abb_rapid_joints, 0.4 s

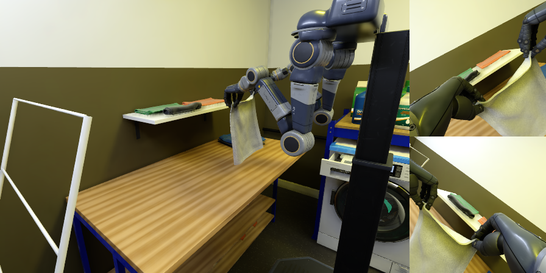R joints 49 21 -57 134 25 -76 6, 453 -106 1248, 43 23 -87, 81 32 49, 0, tips 15 42 124, 22 51 126, 4 51 126, -13 47 122, -27 49 109. L joints -9 7 1 131 12 -78 4, 450 87 1209, 34 -29 -90, -90 17 -39, 0, tips 14 -40 125, 26 -50 125, 5 -50 126, -12 -47 122, -28 -49 109. Torso joints 790. Base. Camera -140 989 1354, 63 -72 -28, -76 -65 -3
T_ROB_R: MoveAbsJ [49.4,21.0,-56.6,133.7,24.9,-75.7,5.7], vmax, fine, tool0;
T_ROB_R: g_MoveTo 0.0;
T_ROB_R: Set_thumb [14.7,41.9,124.4];
T_ROB_R: Set_index [21.6,51.0,125.9];
T_ROB_R: Set_middle [4.0,51.5,125.9];
T_ROB_R: Set_ring [-12.6,46.7,121.9];
T_ROB_R: Set_little [-27.2,49.1,109.3];
T_ROB_L: MoveAbsJ [-9.2,7.0,0.8,131.2,12.3,-77.9,4.2], vmax, fine, tool0;
T_ROB_L: g_MoveTo 0.0;
T_ROB_L: Set_thumb [14.2,-39.6,124.9];
T_ROB_L: Set_index [25.6,-50.2,125.2];
T_ROB_L: Set_middle [4.7,-50.5,126.5];
T_ROB_L: Set_ring [-12.3,-47.2,121.7];
T_ROB_L: Set_little [-27.8,-48.7,109.3];
Set_torso [790.0];
Set_base [0.0,0.0,0.0];

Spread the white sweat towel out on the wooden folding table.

T_ROB_R: MoveAbsJ [48.2,18.3,-58.0,133.8,18.3,-75.1,7.6], vmax, fine, tool0;
T_ROB_R: g_MoveTo 0.3;
T_ROB_R: Set_thumb [18.2,70.6,110.5];
T_ROB_R: Set_index [19.4,32.2,116.9];
T_ROB_R: Set_middle [4.8,41.7,120.8];
T_ROB_R: Set_little [-27.9,49.5,109.2];
T_ROB_L: MoveAbsJ [-9.9,6.9,0.2,131.3,9.0,-76.9,4.9], vmax, fine, tool0;
T_ROB_L: Set_thumb [18.8,-70.3,110.8];
T_ROB_L: Set_index [20.2,-37.6,119.2];
T_ROB_L: Set_middle [5.0,-39.8,121.0];
T_ROB_L: Set_little [-27.8,-48.6,109.3];
Set_base [0.1,0.1,0.0];
